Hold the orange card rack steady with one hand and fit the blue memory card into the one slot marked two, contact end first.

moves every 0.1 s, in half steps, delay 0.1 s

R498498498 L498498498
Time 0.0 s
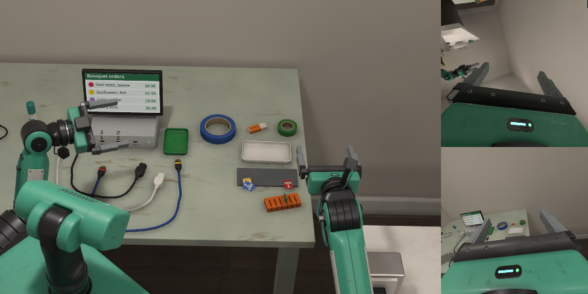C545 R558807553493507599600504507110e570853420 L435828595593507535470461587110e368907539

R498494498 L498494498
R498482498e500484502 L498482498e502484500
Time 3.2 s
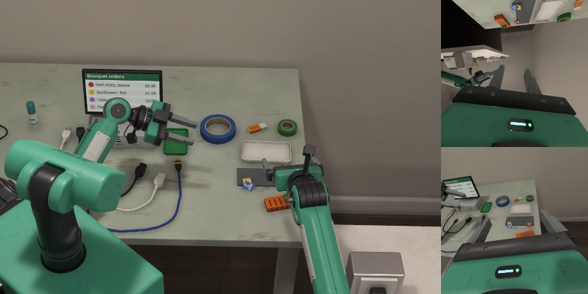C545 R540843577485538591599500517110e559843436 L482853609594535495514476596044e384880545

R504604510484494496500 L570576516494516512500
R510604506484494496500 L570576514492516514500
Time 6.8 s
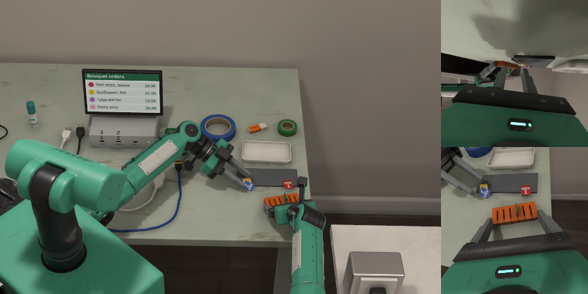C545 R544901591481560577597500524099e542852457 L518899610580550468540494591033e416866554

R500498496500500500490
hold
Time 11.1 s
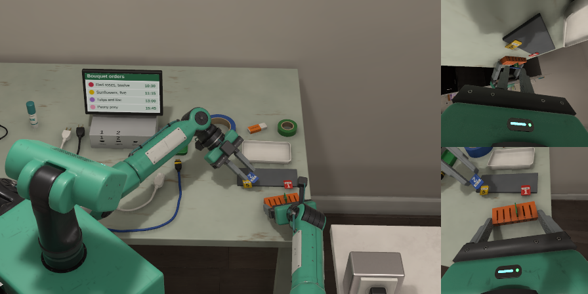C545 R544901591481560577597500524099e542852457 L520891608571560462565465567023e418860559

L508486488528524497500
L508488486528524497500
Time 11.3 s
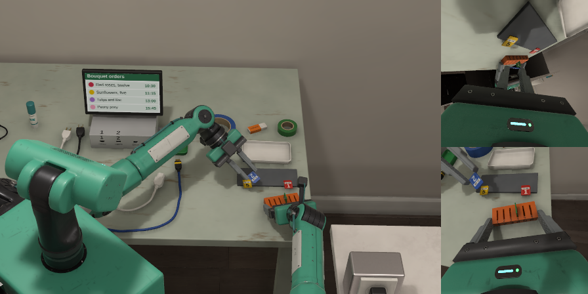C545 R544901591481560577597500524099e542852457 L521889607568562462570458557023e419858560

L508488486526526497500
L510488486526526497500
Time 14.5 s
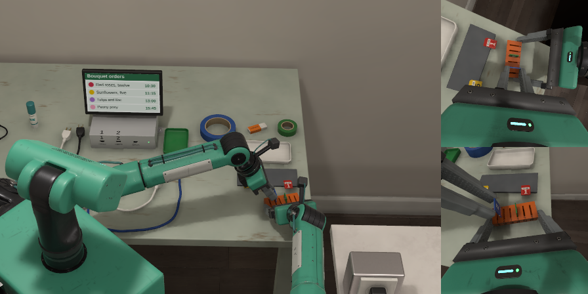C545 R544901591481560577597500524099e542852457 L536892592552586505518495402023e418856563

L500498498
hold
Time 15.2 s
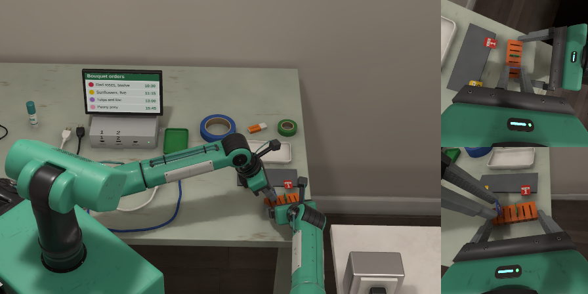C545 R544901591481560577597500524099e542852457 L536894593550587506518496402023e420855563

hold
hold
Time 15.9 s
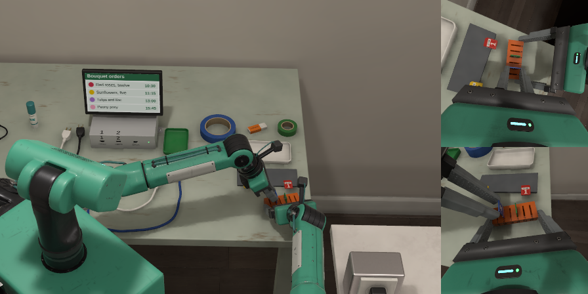C545 R544901591481560577597500524099e542852457 L536894593549587507518497402023e420855563

L496504498498500500500
L498504498498500500500
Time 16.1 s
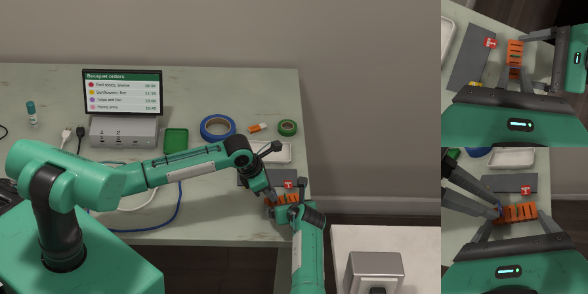C545 R544901591481560577597500524099e542852457 L536895593549587506518496402023e420855562

L500504498
L500504498
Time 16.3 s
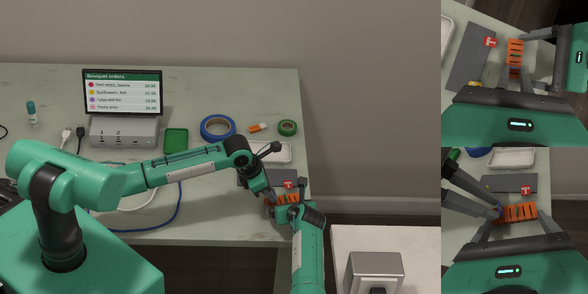C545 R544901591481560577597500524099e542852457 L536896593549587505518496402023e420855562

L498506498
L498508498
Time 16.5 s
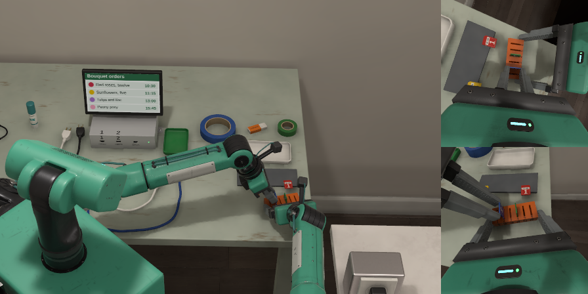C545 R544901591481560577597500524099e542852457 L536896593549587505518495402023e421855562

L498508498
L498508498
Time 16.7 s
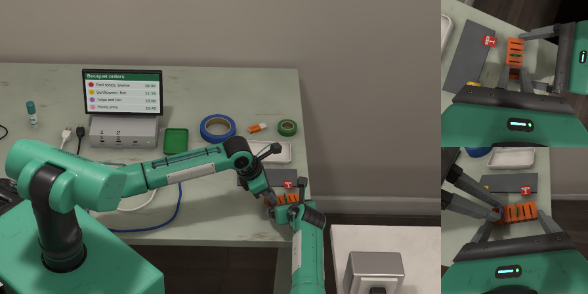C545 R544901591481560577597500524099e542852457 L536897593549587505518495402023e420856562

L498506498
hold
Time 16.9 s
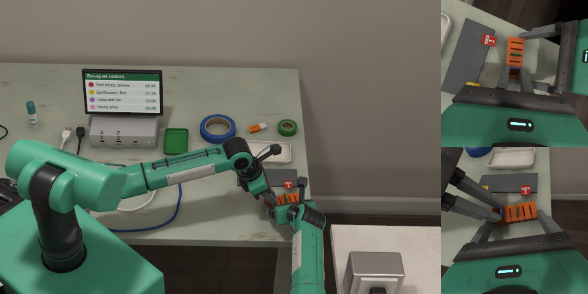C545 R544901591481560577597500524099e542852457 L536898593549587505518495402023e420856562

L498502498
L500504500
hold
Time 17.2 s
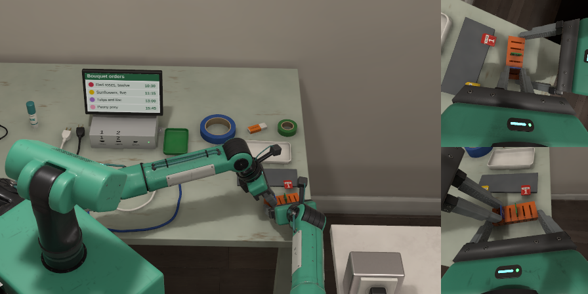C545 R544901591481560577597500524099e542852457 L536899593549587505518496402023e420856561

L498498498
L498498498
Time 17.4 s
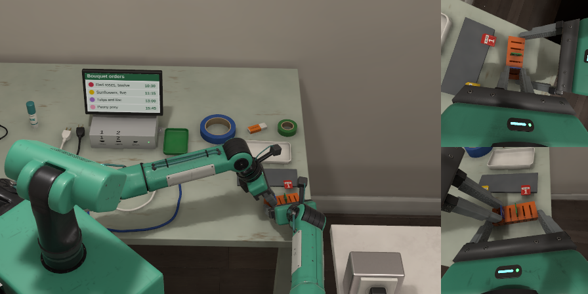C545 R544901591481560577597500524099e541852457 L536899593549587505518495402023e421856561

hold
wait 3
L500498498500500500510
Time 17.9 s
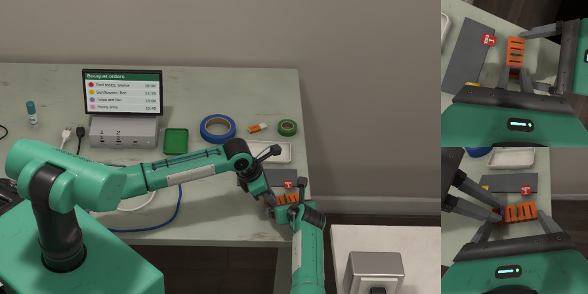C545 R544901591481560577597500524099e542852457 L536899593549587505518496402023e420856561

L500496498500500500508
hold
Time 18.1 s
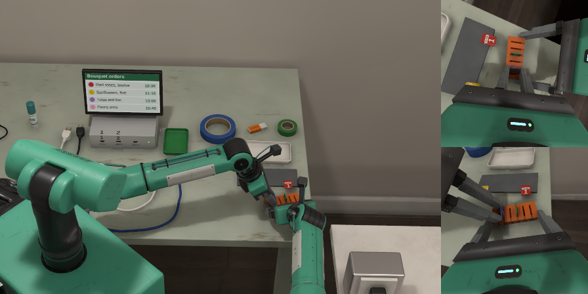C545 R544901591481560577597500524099e542852457 L536899592549587505518495402033e420856561

R498498498500500500511 L498492500
L494476500
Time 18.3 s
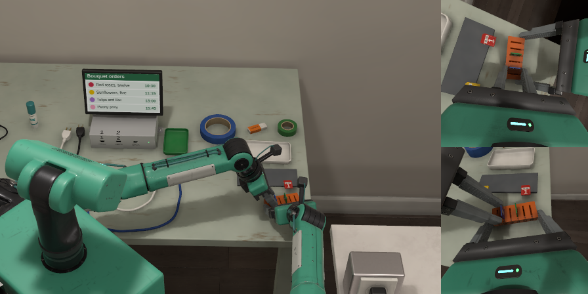C545 R544901591481560577597500524099e542852457 L536899592549587505518495402031e421856561

R498496496 L490454498
R500484484 L482430496
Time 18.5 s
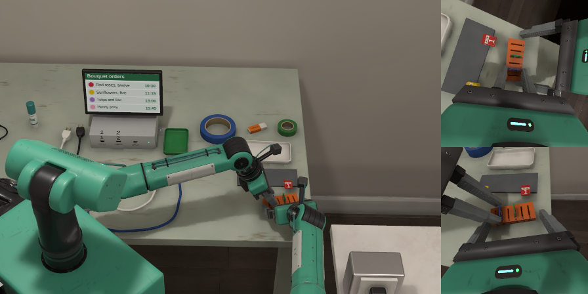C545 R544901591481560577597500524110e542852457 L536897593549587505518495402031e420856562

R503466472 L474416495500500500509
R501448460 L470416495
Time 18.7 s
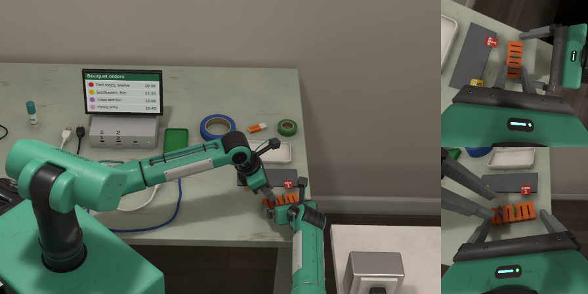C545 R544901590481560577597500524110e543852456 L534890592549587505518496402031e419855564

R497436454 L472426493
R493438454 L476442495
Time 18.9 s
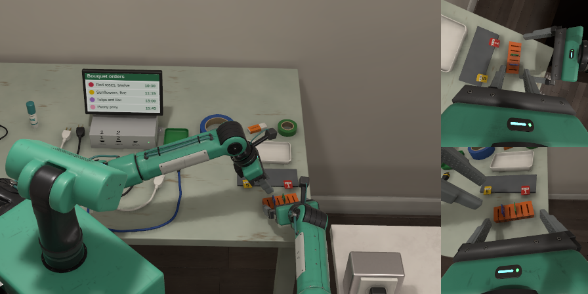C545 R545896587481560577597500524110e547851451 L531881592549587505518496402040e416853566

R491444458 L482456498
R489456468 L490476498
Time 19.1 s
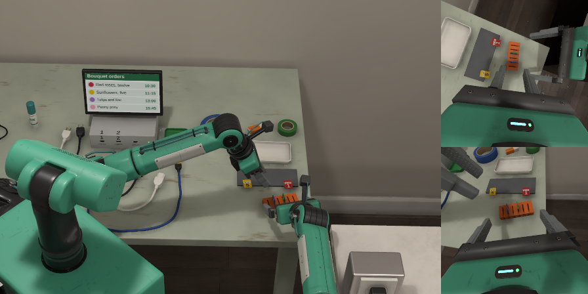C545 R544889582481560577597500524110e551849446 L529875592549587505518496402040e414851568

R491466476
R494480488 L498498498
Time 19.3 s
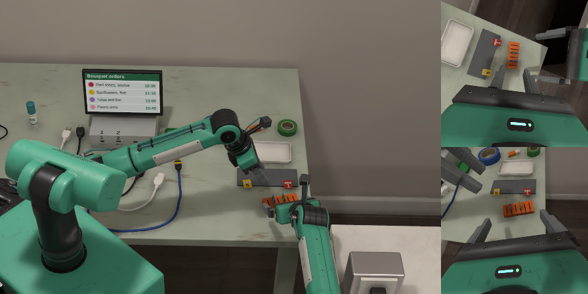C545 R543884578481560577597500524110e554848442 L528872592549587505518496402040e414851569

hold
hold
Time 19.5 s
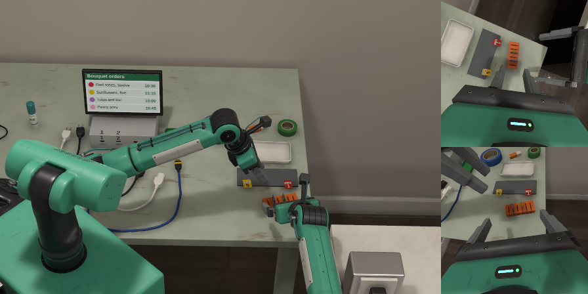C545 R543882577481560577597500524110e555848440 L528872592549587505518496402040e414851569

hold
hold
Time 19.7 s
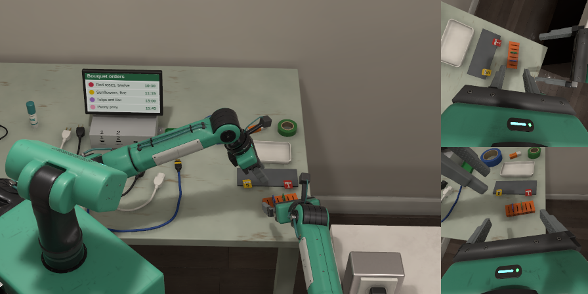C545 R543882577481560577597500524110e555847440 L528872592549587505518495402040e414851569

hold
hold
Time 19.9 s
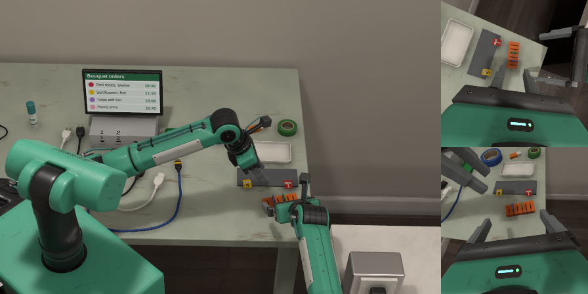C545 R543882577481560577597500524110e555847440 L528872592549587505518495402040e414851569

hold
hold
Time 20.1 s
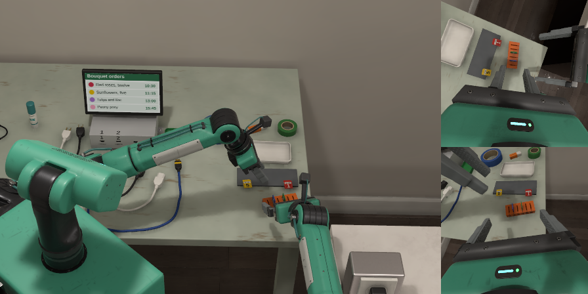C545 R543882577481560577597500524110e555847440 L528872592549587505518495402040e414851569

hold
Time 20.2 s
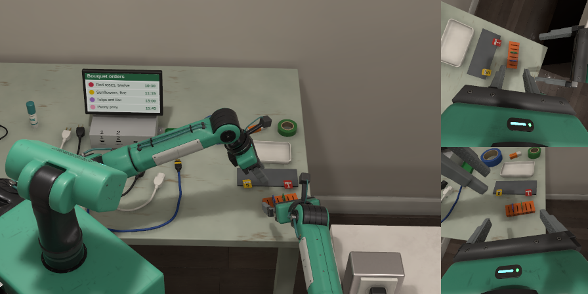C545 R543882577481560577597500524110e555847440 L528872592549587505518495402040e414851569

hold
hold
hold
L498498498
done
